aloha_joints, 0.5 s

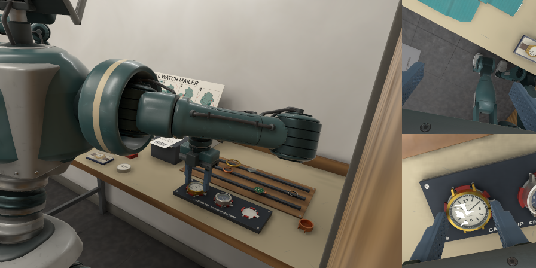R joints 71 78 -89 135 75 -80 73, 302 -288 38, 0 1 -100, -26 -97 -1, 55. L joints -19 120 30 125 -63 80 -134, 342 293 224, 0 0 -100, 0 -100 0, 110. Torso joints 373. Base. Camera -388 -502 486, 89 27 -37, 32 -95 7
[-0.339, 2.097, 0.517, 2.186, -1.093, 1.389, -2.347, 1.00, 1.241, 1.365, -1.555, 2.351, 1.308, -1.396, 1.268, 0.50, 0.373, 0.000, 0.000, 0.000]

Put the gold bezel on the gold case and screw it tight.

[-0.340, 2.098, 0.517, 2.185, -1.093, 1.389, -2.347, 1.00, 1.272, 1.366, -1.525, 2.345, 1.358, -1.432, 1.187, 0.50, 0.373, 0.000, 0.000, 0.000]
